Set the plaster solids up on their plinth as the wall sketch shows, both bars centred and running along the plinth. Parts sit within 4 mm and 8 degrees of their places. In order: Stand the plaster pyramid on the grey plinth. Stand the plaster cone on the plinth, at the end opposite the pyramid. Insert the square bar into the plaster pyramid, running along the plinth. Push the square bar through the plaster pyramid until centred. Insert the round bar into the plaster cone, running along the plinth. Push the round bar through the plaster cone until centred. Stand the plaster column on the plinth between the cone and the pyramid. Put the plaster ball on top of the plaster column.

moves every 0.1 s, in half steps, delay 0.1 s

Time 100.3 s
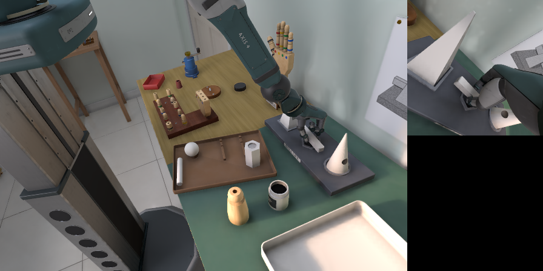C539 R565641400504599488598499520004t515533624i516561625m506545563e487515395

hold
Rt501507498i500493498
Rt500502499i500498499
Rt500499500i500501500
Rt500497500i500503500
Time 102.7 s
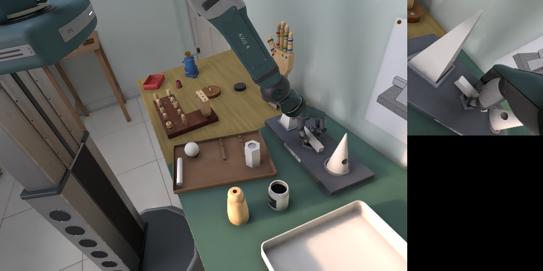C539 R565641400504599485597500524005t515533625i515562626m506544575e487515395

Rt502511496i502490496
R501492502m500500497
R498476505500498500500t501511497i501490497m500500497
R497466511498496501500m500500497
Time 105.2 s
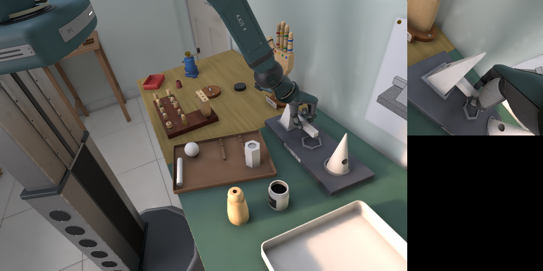C539 R562634409506598483595500532004t515534624i515562625m507545562e489506400

R499500514504502498500
R497502515
R495502516502500499500
R495500516
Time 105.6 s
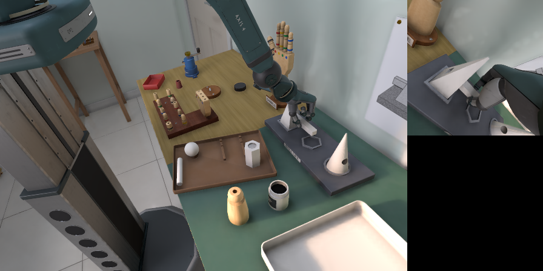C539 R561635412507599485595498532004t514534624i515561625m507545562e488506402

R495498516502500499500
R497500511
hold
hold
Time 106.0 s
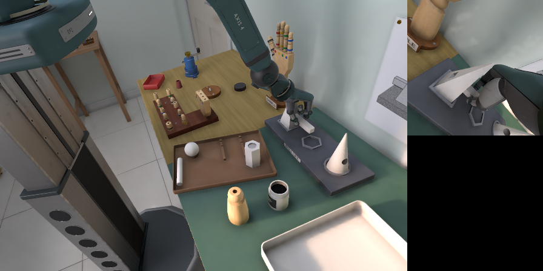C539 R560635414507599486595498532004t514534624i515561625m507545562e488506403

hold
Rt501505499i501495499
Rt500501500i500500501
Rt500498500i500502500
Rt500496500i500504500
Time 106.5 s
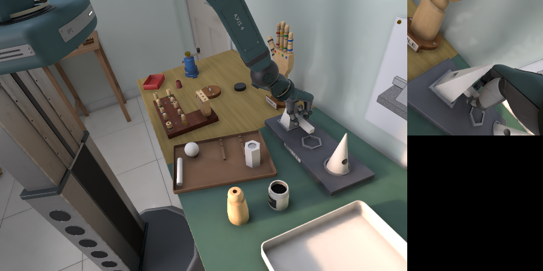C539 R561634414507599486595498532006t514533624i515562626m507545562e488506403

Rt501493500i500506499m500500502
Rm500497504
Rm500500507
Rm500500506
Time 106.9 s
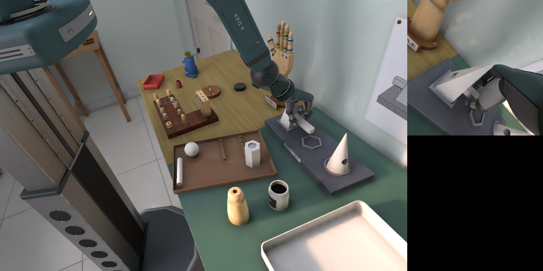C539 R561635414507599486595498532014t515526624i515568625m507543565e488506403

R503498489m500500506
R509496470500506500500m500499505
R517496452500510500500
R523494438500512500500
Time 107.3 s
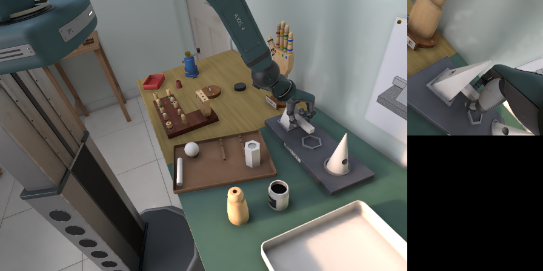C539 R562634410507599486595498530015t515525624i515569625m507543573e489506400

R515496440500510500500
R498498451500508500500
R483500468
R475500488
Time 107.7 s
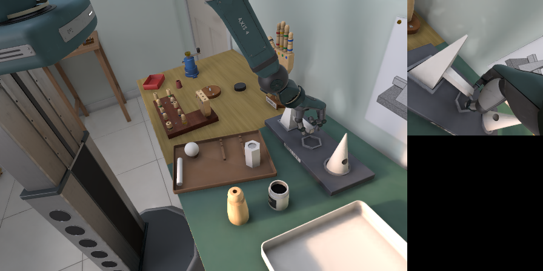C539 R563634399506599485597498523015t515525624i515569625m507543573e489505395

R475502504
R483502516500498500500
R489500522500496500500i500499500
R491500525500494500500
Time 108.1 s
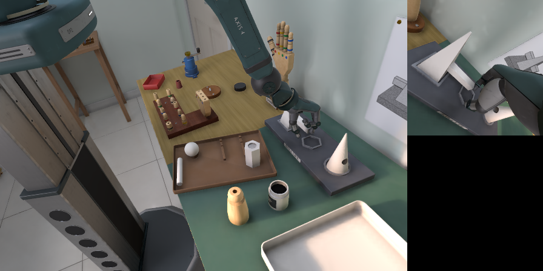C539 R559634400506599486597497524015t515525624i515569625m507543574e489503396

R491500525
R491500525500496500500
R489500526498494501500
R490500528498494501500i500499501
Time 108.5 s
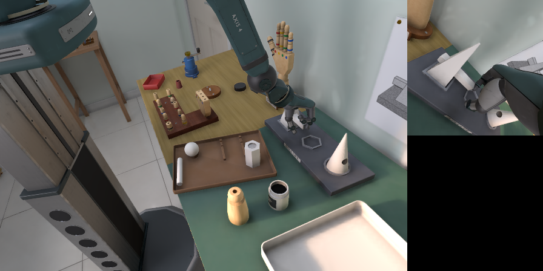C539 R557633406507599486596497527015t515525624i515569625m507543573e489502399

R494500522501496502500
hold
R497502504i500499500
hold
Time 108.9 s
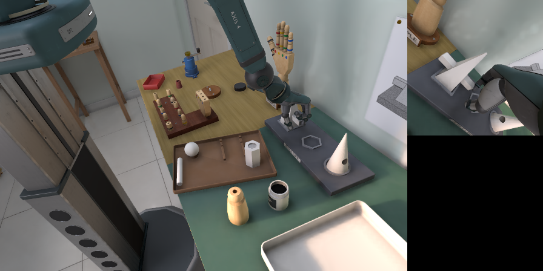C539 R556633409507599486596498529015t515525624i515568626m507543574e489502401

Ri500499499
hold
R500492496500500500500t500502500i500498499
R502478487500502500500i500498500
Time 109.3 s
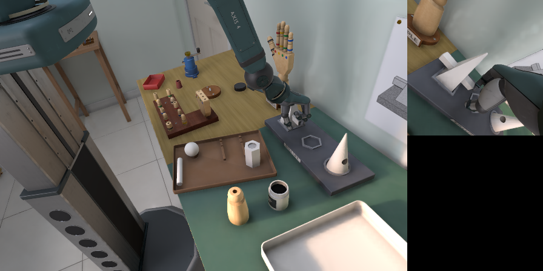C539 R556633409507599486596498529015t515525624i515567625m507543574e489501401

R489466483
R459460483501504502500
R427466483502504504500
R403482480502506504500
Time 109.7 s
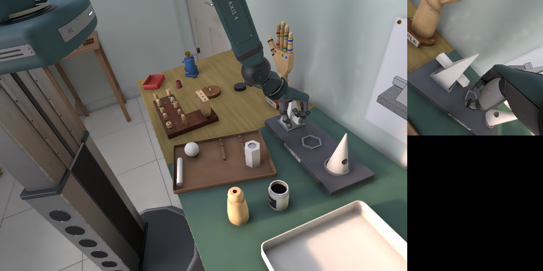C539 R550626406506599486596498527012t515527624i515566625m507543574e489490399

R393498478503506505500
R392506476503508505500
R393510478503508505500
R391512479503508505500
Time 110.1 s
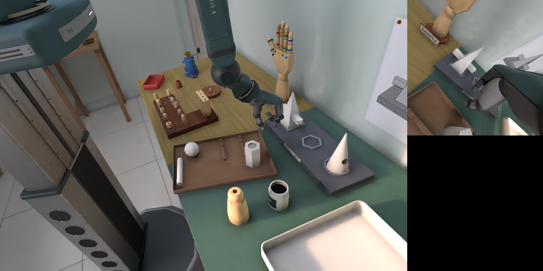C539 R528626402502599488597500522012t515527624i515566625m507543574e489485397

R390512477503508505500
R390512477501508506500
R390512477501508506500
R391512479503510505500
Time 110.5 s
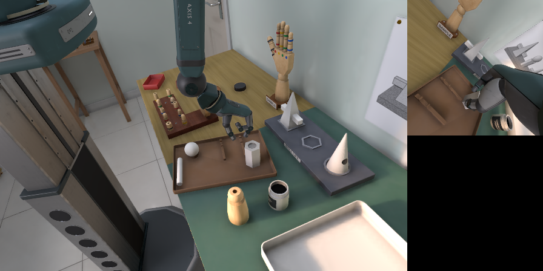C539 R504628397498599490599504517012t515527624i515566625m507543574e489488394

R393512478503510505500
R390512477503512505500
R390512477503512505500
R390512477502514504500
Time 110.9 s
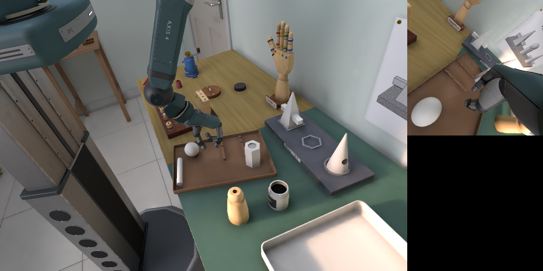C539 R480630393494599492599507508012t515527624i515566625m507543574e490496390

R393512478502516504500
R397510478503518505500
R411508482502516504500
R433508486502514504500
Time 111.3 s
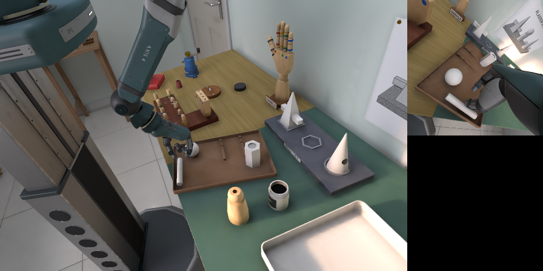C539 R458633389490599495599510497012t515527624i515566625m507543574e488509382

R459506492501510502500
R482502496
hold
hold
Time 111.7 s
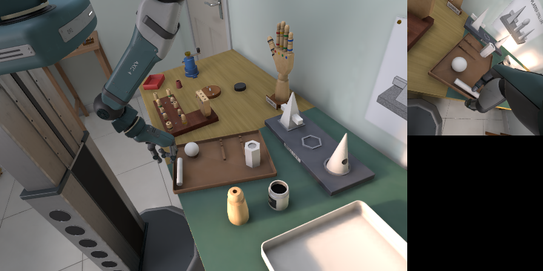C539 R450633388489599496599510491012t515527624i515566625m507543574e487513379

hold
hold
R503518501t500497500i500503500
R504536500
R504538500
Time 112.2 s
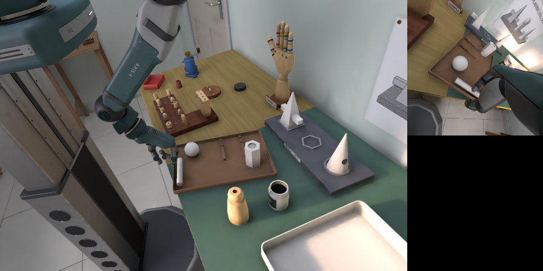C539 R451637388489599496599510491015t515525624i515568625m507543574e486516379

R504528500
R510514501500498500500
R517504502
R521500500500498500500
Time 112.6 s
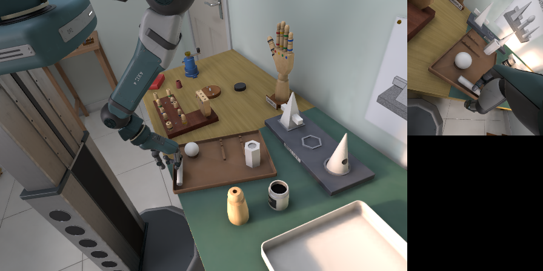C539 R453641388489599496599510492016t515524624i515568625m507543574e486517380

R521500500
R521500500500498500500
R522500502500498500500
R519502501i500502501
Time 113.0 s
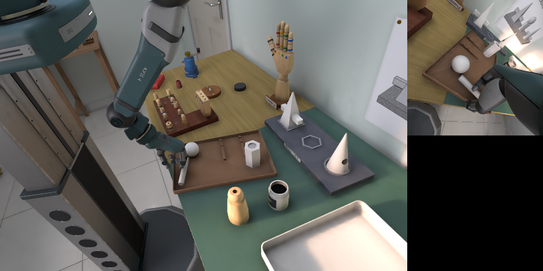C539 R457641388489599496599510494015t515524624i515567625m507543574e487515381

R519502501500498500500i499503501
R513502500
Ri499505501
hold
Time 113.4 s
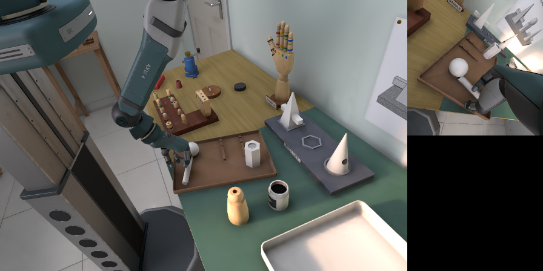C539 R460641388489599496599510494015t515524624i515566625m507543574e487513381

R500502500i499506501
R502502499
R509502500498500496500i500507501
R516502500499498494500
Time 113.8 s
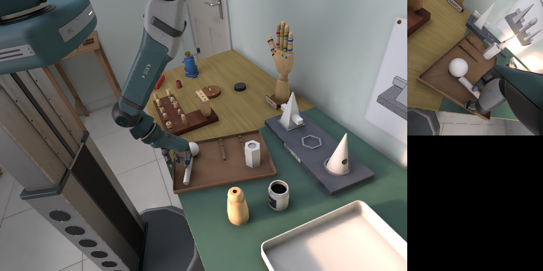C539 R461641388491599496599509494016t515524624i515568625m507543574e487513382

R518500499500498491500
R518500499499500489500
R516504500499500489500
R514510501498498492500i500499499
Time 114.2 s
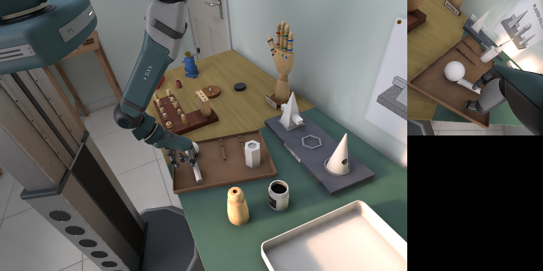C539 R465641388498600495600502495018t515524624i515572626m507543574e487515382

R507520501i500498499
R503528501
R503524501i500502501
Ri500504501
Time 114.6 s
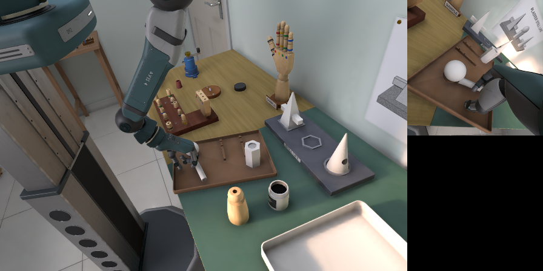C539 R466645388500600494600500496017t515524624i515569625m507543574e486518383

R498502501i500500501
Rt501501500
Rt501506499i501495499
Rt500501500i500499499
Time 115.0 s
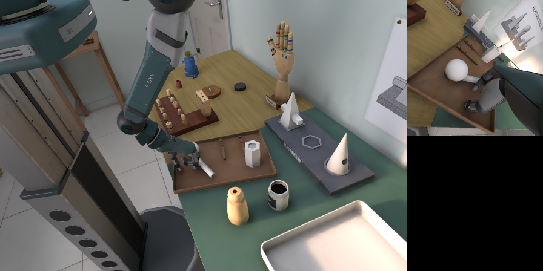C539 R466645388500600494600500496017t515525624i515570626m507543574e486519383

Rt500499500
hold
hold
R500486500
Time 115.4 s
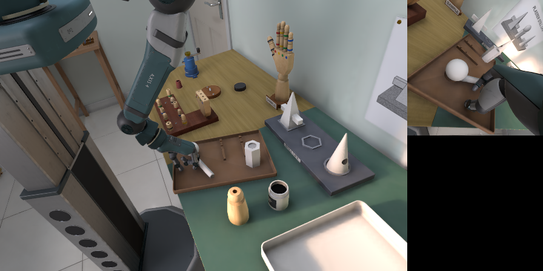C539 R466645388499600494600500496016t515525624i515569625m507543574e486519383

R502470499500502500500
R500460500
R500458500
R500462500
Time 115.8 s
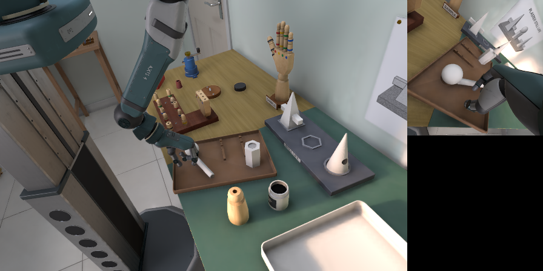C539 R466638388499600495600500495016t515525624i515569625m507543574e487512382

R500470500500500500500
R501482502
hold
R500500500
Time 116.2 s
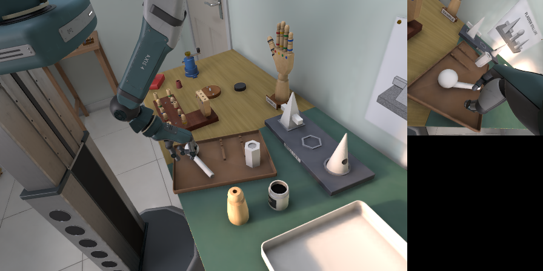C539 R466633388499600495600500495016t515525624i515569625m507543574e488508383

hold
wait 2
R505500504497494499500
R507500510492484498500
R510500515487476498500
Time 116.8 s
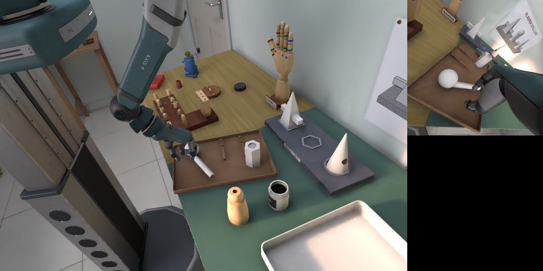C539 R466633389500600493600500499016t515525624i515569625m507543574e488508384

R514500517485470497500
R516500521484466495500
R517500523482466496500
R514500522482466496500
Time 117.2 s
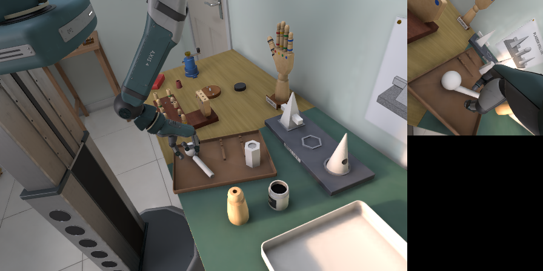C539 R469634392505598482598498521016t515525624i515569625m507543574e489508391

R514500522484468495500
R511500517487476498500
R508500511492484498500
R506500506496492497500
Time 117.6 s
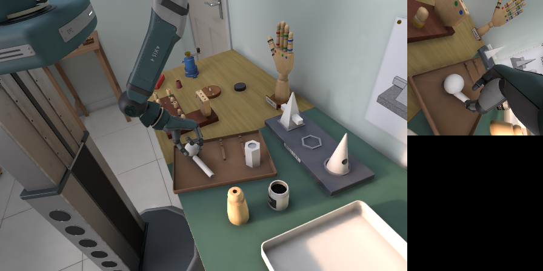C539 R473633395512596473591500541016t515525624i515569625m507543574e489507397

hold
hold
hold
hold
R498516501
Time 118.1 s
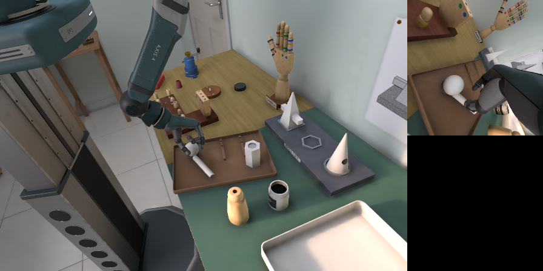C539 R473633396514595473590499543016t515525624i515569625m507543574e489507397

R498530501499500503500
R500540500
R500544500
R500540500
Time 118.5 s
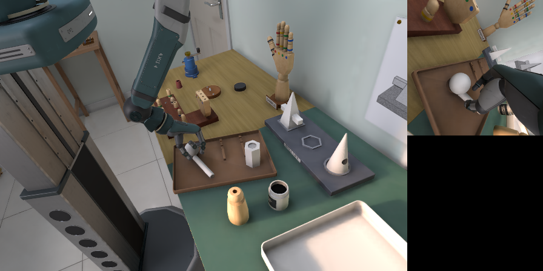C539 R473641396513595473590500543016t515525624i515569625m507543574e487514397

R500528500
R500514500
hold
hold
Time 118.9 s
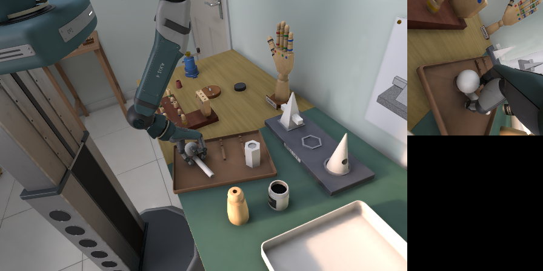C539 R473645396513595473590500543016t515525624i515569625m507543574e486517397

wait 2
R506498490495498496500
R514496479490494494500
R516498475487494493500
R514500476487494493500
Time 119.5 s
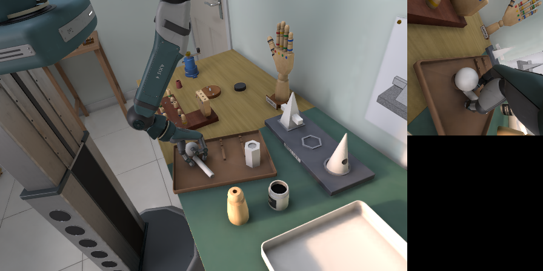C539 R475645393516594468589500545016t515525624i515569625m507543574e486517394

R514504479490496494500
R511506483491496496500
R507504487494498497500
hold
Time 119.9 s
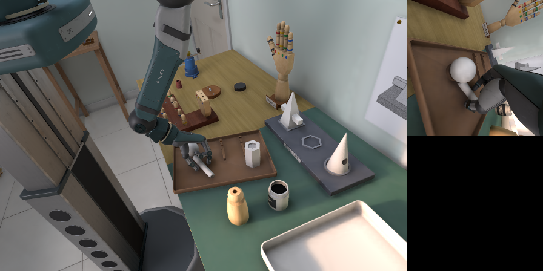C539 R478645389521590462588500548016t515525624i515569625m507543574e486519391

Rt500499500
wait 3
Rt500504500i500497500
hold
hold
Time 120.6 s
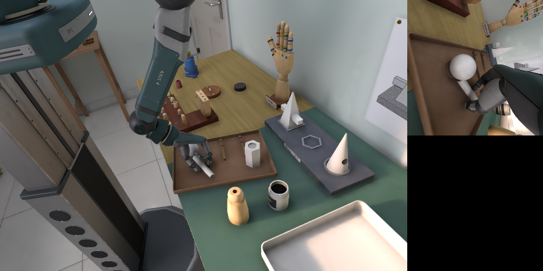C539 R478645388521590462588500548014t515526624i515568625m507543574e486519390

Rt501504500i500497500
Ri500497500
Rt501503500i500497500
Rt500504500i500497500
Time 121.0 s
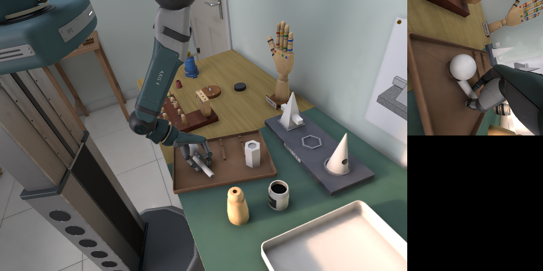C539 R478645388521590462588500548009t515530624i515565625m507543574e486519391

Ri500497500
Rt500504500i500496500
Rt501500500i499500500
Rt501504499i501496499
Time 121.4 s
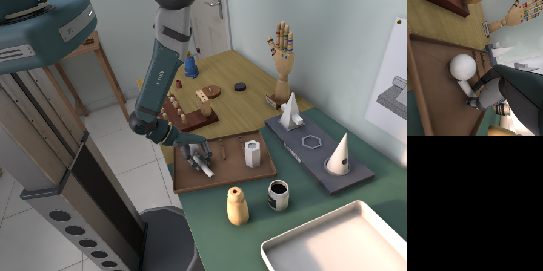C539 R478645388521590462588500548005t515532625i515562625m507543574e486519391

Rt501509497i501492497m500500497
Rt502512496i502489496
Rt501509497i501492497m500500497
R503496496t501506499i501495499m500500497
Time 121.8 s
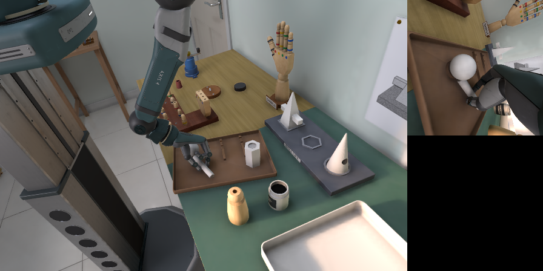C539 R478645388521590462588500548004t515533624i516561625m507543571e486519391

R508492489500504500500t500504499i500497499m500500497
R509482488m500500497
R507468492500504500500m500500497
R502460495
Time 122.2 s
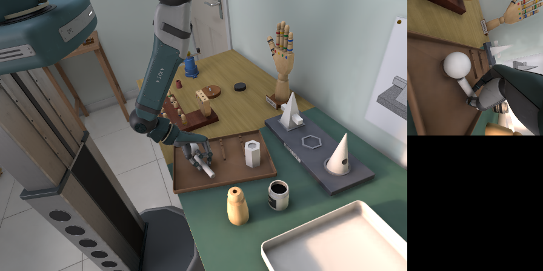C539 R479641386520590461589500546004t515533624i515562625m507544567e487515389

R501462497
R501474497
hold
R500498500
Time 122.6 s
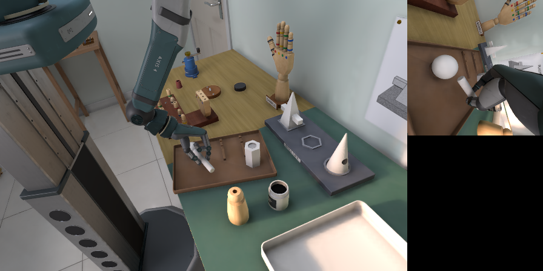C539 R479636386520590461589500546004t515533624i515562625m507544566e488510388

hold
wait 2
R512484501
R530468502501500502500
R558460507504500503500
